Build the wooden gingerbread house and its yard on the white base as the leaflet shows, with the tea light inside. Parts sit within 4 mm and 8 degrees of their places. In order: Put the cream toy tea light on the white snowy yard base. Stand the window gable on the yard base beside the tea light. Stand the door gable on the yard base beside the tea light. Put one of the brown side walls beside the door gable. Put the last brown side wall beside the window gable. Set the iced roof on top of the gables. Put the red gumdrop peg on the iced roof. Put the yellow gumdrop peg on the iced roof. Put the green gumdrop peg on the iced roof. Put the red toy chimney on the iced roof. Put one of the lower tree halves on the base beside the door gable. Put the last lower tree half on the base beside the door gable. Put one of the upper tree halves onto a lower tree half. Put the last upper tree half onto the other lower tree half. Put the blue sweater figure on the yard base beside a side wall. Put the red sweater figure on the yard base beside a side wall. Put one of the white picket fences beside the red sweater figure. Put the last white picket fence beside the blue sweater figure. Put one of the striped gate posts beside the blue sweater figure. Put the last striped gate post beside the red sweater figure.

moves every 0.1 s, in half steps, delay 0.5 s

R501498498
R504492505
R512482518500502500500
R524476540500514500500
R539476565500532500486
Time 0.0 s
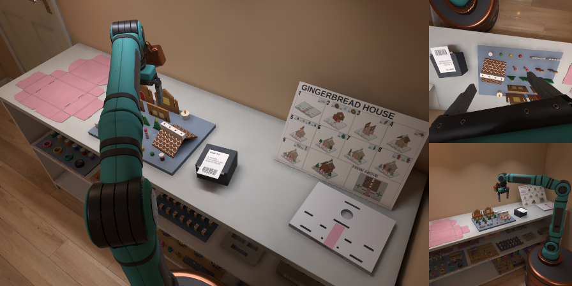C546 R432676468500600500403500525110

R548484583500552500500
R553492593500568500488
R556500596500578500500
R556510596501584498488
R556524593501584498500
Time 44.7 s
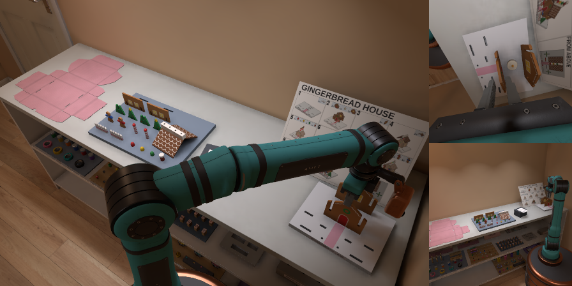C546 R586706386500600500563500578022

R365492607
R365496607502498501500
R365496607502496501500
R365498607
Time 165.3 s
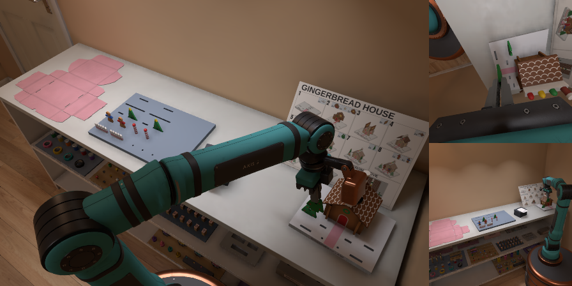C546 R567700379518597486561500579005

R569564469
R544570481
R524572490
R512566493
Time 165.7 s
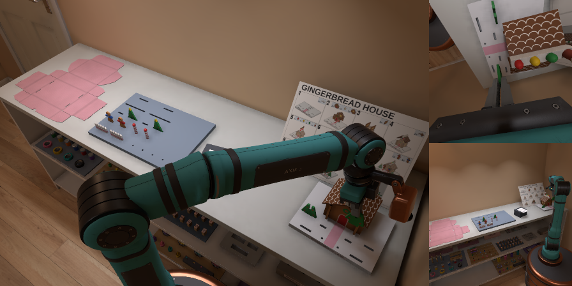C546 R588701370518597486562500579005

R505558496
R501542498
R498524499
hold
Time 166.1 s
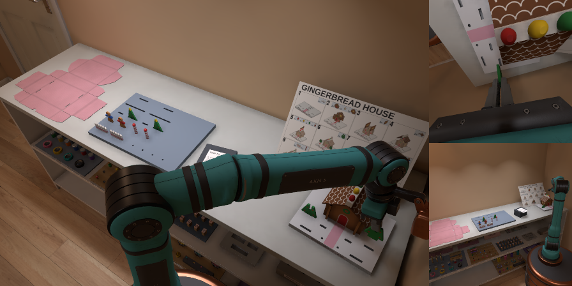C546 R600712365518597485562500578005

hold
hold
hold
hold
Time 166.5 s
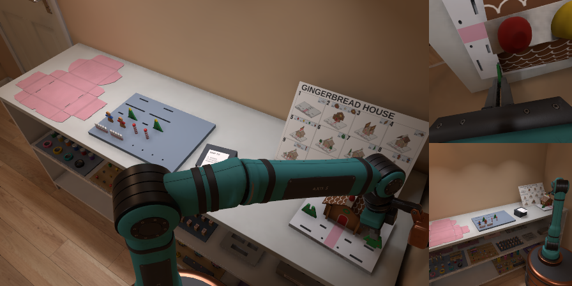C546 R601720364519597485562500578005

R496498499
R494498498
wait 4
R497500501
R498504499
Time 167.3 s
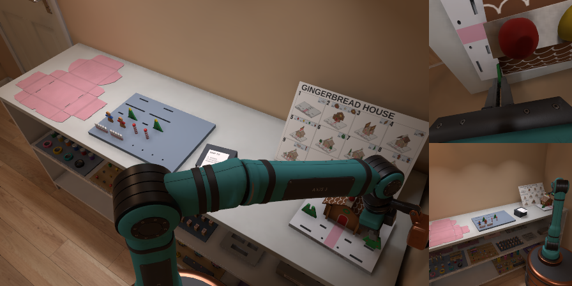C546 R601721364519597485562500578005

R498510499
R498512499
R498512499
R498510499
R498510499
R498510499
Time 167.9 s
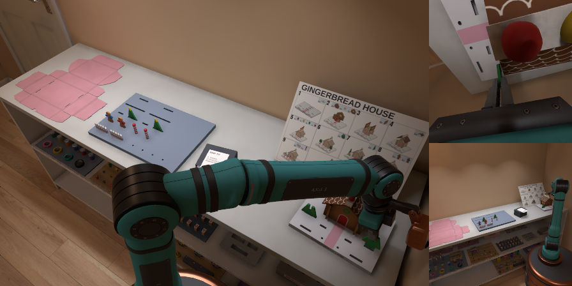C546 R601721364519597485562500578005

R498508499
R498508499
R498508499
R498510499
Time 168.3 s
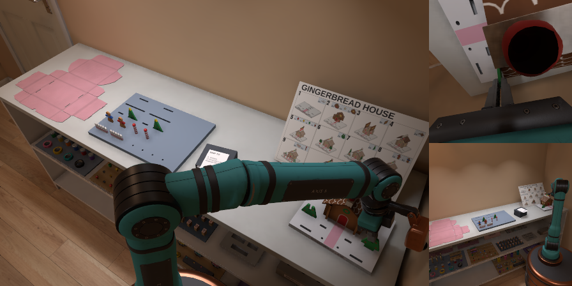C546 R601724364519597485562500578005

hold
hold
hold
R497500498500500500511
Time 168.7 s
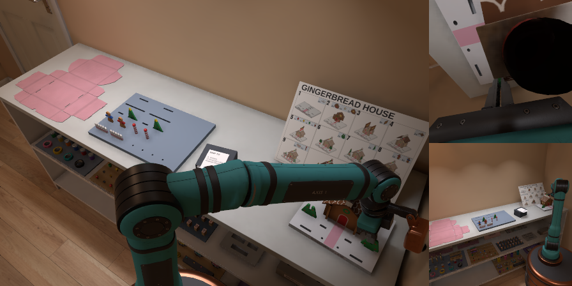C546 R601725364519597485562500578005

hold
hold
hold
R498494499
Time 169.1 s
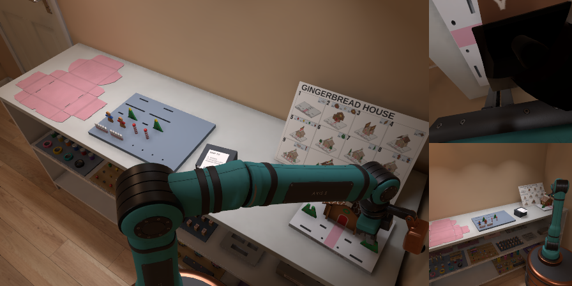C546 R601727364519597485562500578005

R498476499
R497454501
R488428499
R477412499
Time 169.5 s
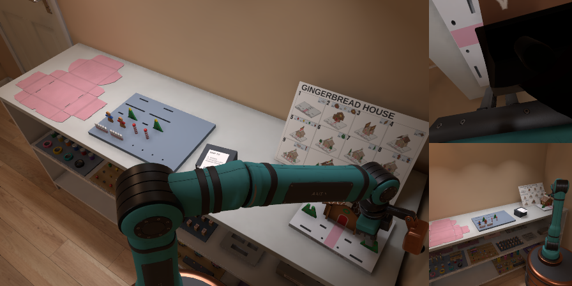C546 R601727364519597485562500578016

R447406500
R414412502
R378422509502498501500
R353438517502498504503
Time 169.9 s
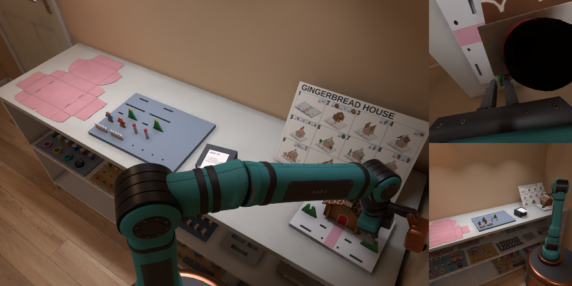C546 R601722364519597485562500578016

R342452527504498505500
R337466535504498505500
R336476546504496505500
R337482556504496505500
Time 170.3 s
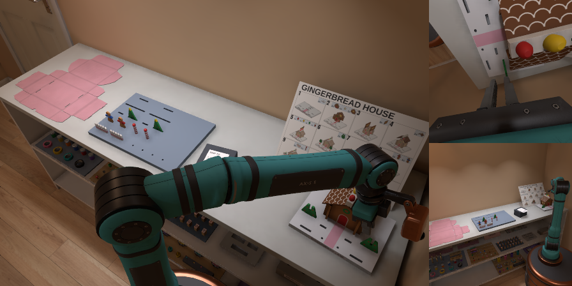C546 R590708365519597485562500578016

R342488567504498508500
R344492574504498508504
R349496584504498508500
R354498592
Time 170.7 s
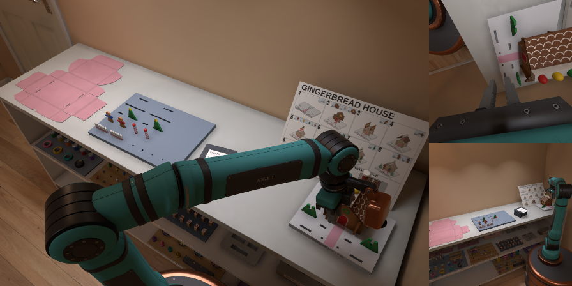C546 R564702370517598487561499579019

R360500601506498506500
R365500607504498508500
R369500612504496508500
R373500617504496508503
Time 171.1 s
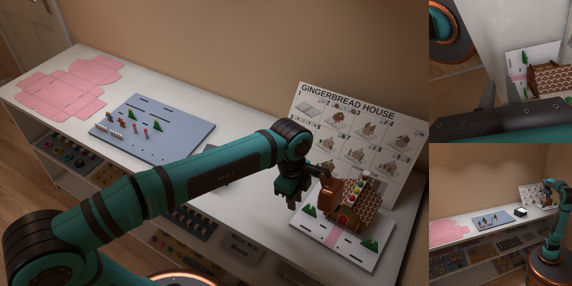C546 R543700380515598489560500580023

R379500623506496506500
R381500627507498507500
R384500629504498508500
R385500632504498508500
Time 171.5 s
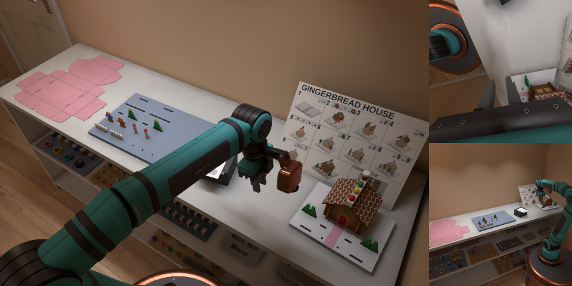C546 R518700399513599491559500581023

R388500634504498508500
R390500635504498508500
R390500635504498508500
R390500635504496508500
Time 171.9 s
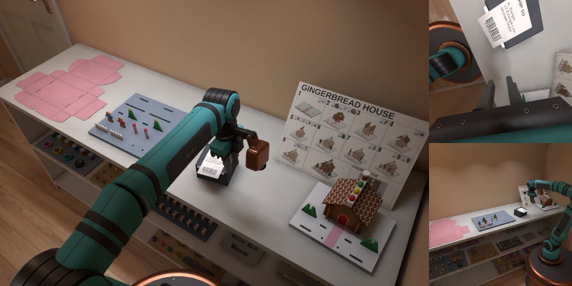C546 R501700416511599493558499582026

R388502637504496508500
R390502635506496506500
R388506634506498506500
R385510632506498506500
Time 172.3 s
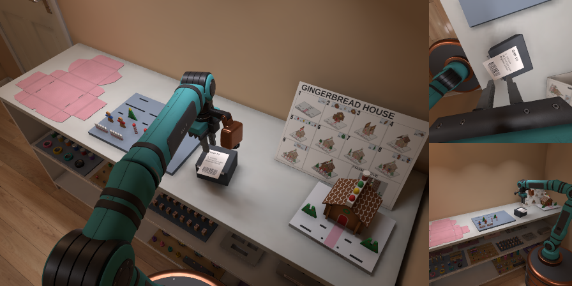C546 R484700437508599494557500582026

R384516629504498508500
R382522625504498508500
R382532621504498508500
R382544614
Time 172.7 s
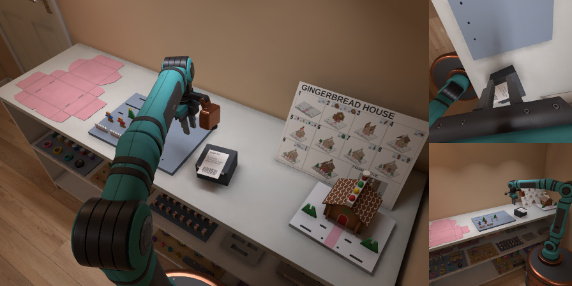C546 R464700461505600497555500583026

R394560597504498505500
R413574576
R440574549
R467568528
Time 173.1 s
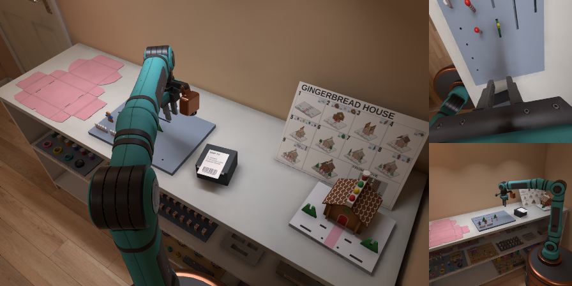C546 R446703482502600498554500584026

R485546512
R495524504
hold
hold
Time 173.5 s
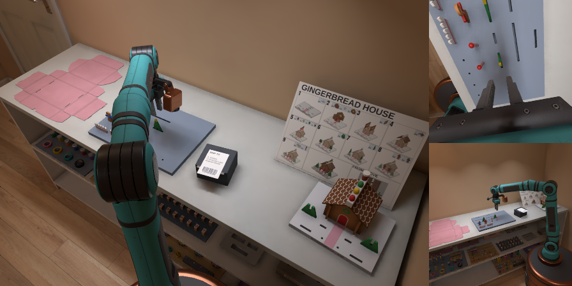C546 R432712494501600499554500584026

hold
hold
hold
hold
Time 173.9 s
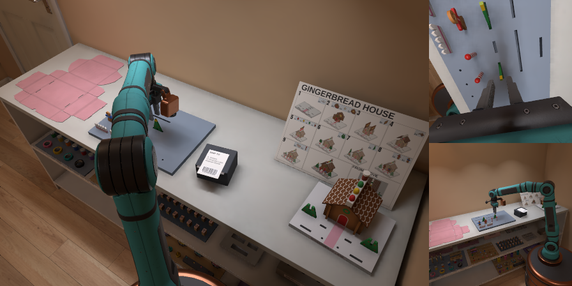C546 R429719497500600500554500584026

R504498498
R505498496
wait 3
R503514499
R503532499
R503544499
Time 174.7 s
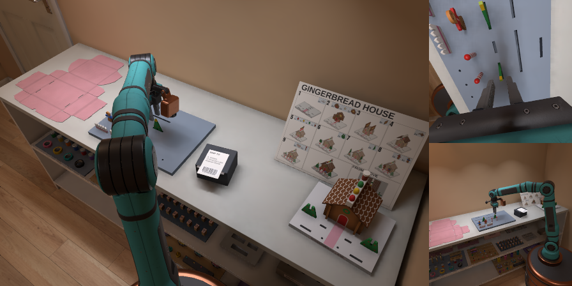C546 R429720497500600500554500584026

R501544498
R501528498
hold
hold
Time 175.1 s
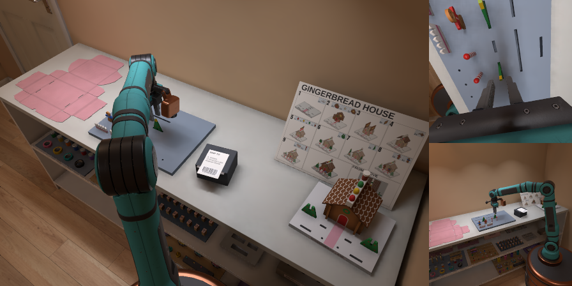C546 R430722497500600500554500584026

R501498498500500500474
hold
hold
hold
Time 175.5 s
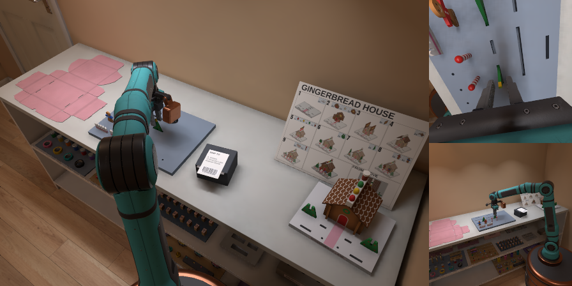C546 R430728497500600500554500584026

hold
hold
R499480497
R502460497
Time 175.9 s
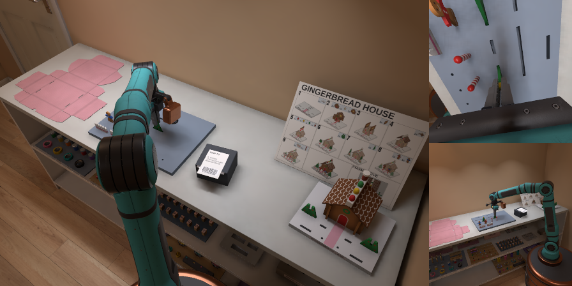C546 R430728497500600500554500584005

R503432495
R509410490
R522388481500496500500
R541376467500492500500
R565376447500484500500
R584388429500476500500
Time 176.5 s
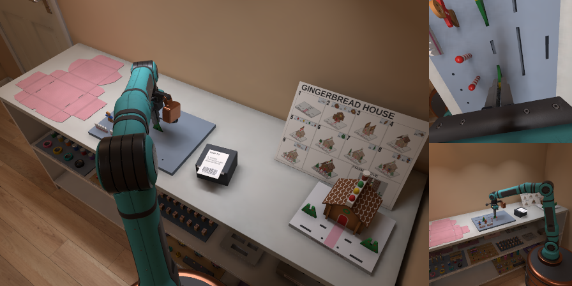C546 R430725497500600500554500584005

R602408412500472500500
R612428402500470500500
R619446392500468500500
R619460387500468500500
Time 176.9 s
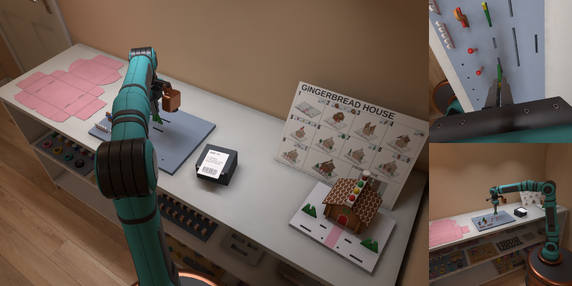C546 R433708494500600500552500586005

R620474383499468497500
R621482381499468497500
R619490380499468497500
R620494378499466497500
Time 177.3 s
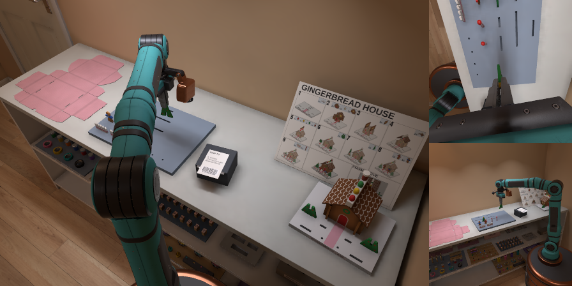C546 R449693481500600500538500593005

R619498377499466497500
R619500377499468497500
R619500377498468499500
R619500380498468499500
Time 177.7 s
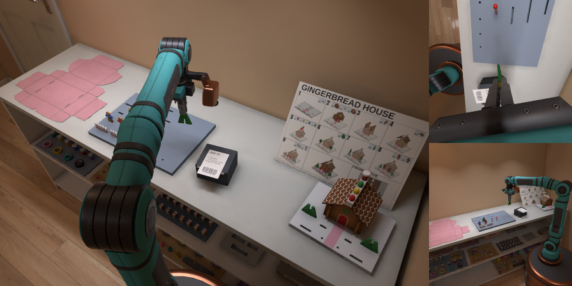C546 R466689465499600500523500597005

R619500380499468497500
R621500381499468497500
R622500380499468497500
R624500383499468497500
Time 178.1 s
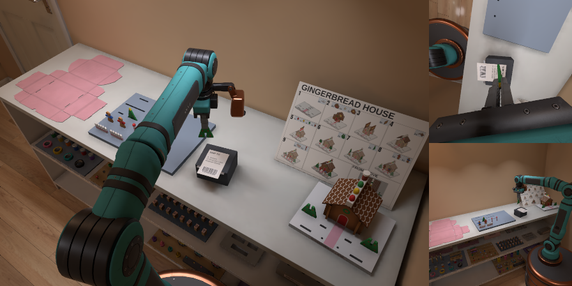C546 R487689443500600501502499600005

R626500385499468497500
R628500386499466497500
R631500388498466496500
R633500392497466498500
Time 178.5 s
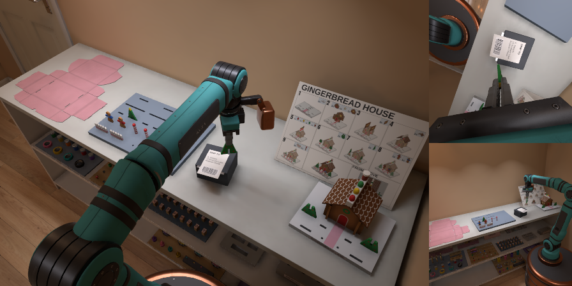C546 R506689424499600501484499599005

R635500396497468498500
R639500398498468499500
R641502402499468497500
R645504407499468497500
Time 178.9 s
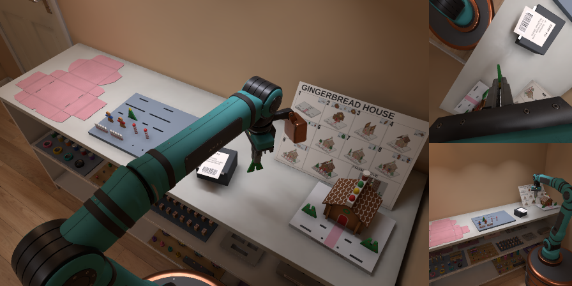C546 R526689406499600501467498594005

R646508412499468497500
R650514417498468499500
R651522423498468499500
R652530429498468499500
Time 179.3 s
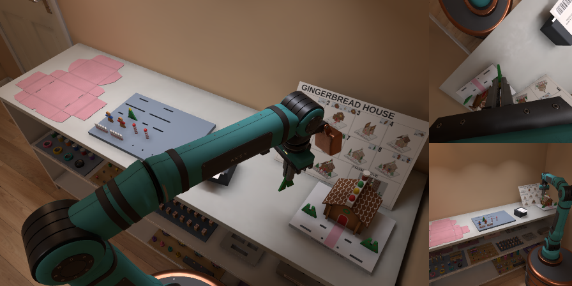C546 R547689390499600501450499587005

R648544438498470499500
R638556446498472499500
R612572459
R582580471499488497500
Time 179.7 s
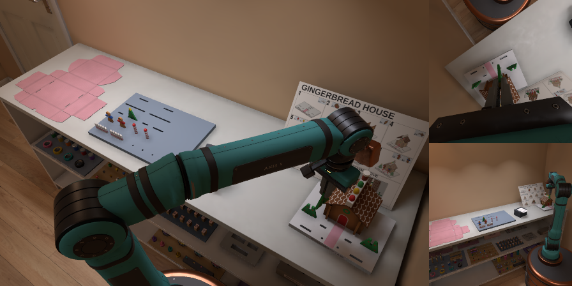C546 R570690376500600501435499576005

R547574484499496497500
R523560491
R508536498
hold
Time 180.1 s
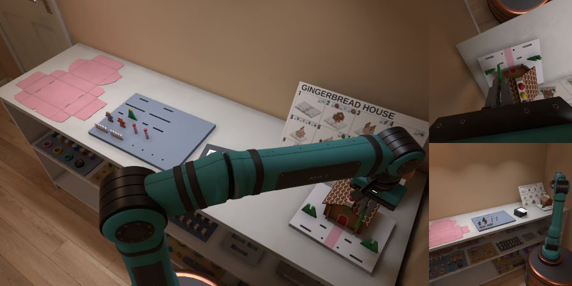C546 R594697366499600501424499565005

hold
R498500499
hold
hold
